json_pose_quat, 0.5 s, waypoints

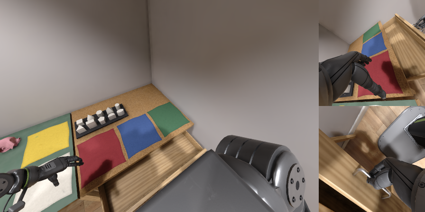R 146 -154 704, 99 1 -14, -14 -2 -99, 0, tips 13 35 103, 17 45 104, 3 43 105, -11 47 102, -23 46 91. L 422 222 962, 0 0 -100, -34 94 0, 81, tips 13 10 103, 18 -89 104, 3 -90 105, -11 -90 102, -24 -88 86. Base. Camera 119 -43 1496, 58 -38 -72, -55 -84 0
{"right": {"position": [0.146, -0.154, 0.704], "rotation": [0.462, -0.540, 0.528, -0.465], "gripper": 0.000, "thumb": [0.013, 0.035, 0.103], "index": [0.017, 0.045, 0.104], "middle": [0.003, 0.043, 0.105], "ring": [-0.011, 0.047, 0.102], "little": [-0.023, 0.046, 0.091]}, "left": {"position": [0.422, 0.222, 0.962], "rotation": [0.000, -0.173, 0.985, 0.001], "gripper": 0.081, "thumb": [0.013, 0.010, 0.103], "index": [0.018, -0.089, 0.104], "middle": [0.003, -0.090, 0.105], "ring": [-0.011, -0.090, 0.102], "little": [-0.024, -0.088, 0.086]}, "base": [0.000, 0.000, 0.000]}

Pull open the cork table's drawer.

{"right": {"position": [0.130, -0.154, 0.704], "rotation": [0.462, -0.536, 0.533, -0.464], "thumb": [0.017, 0.064, 0.086], "index": [0.016, 0.029, 0.097], "middle": [0.003, 0.038, 0.102], "ring": [-0.010, 0.042, 0.100], "little": [-0.021, 0.041, 0.089]}, "left": {"middle": [0.003, -0.089, 0.105]}}
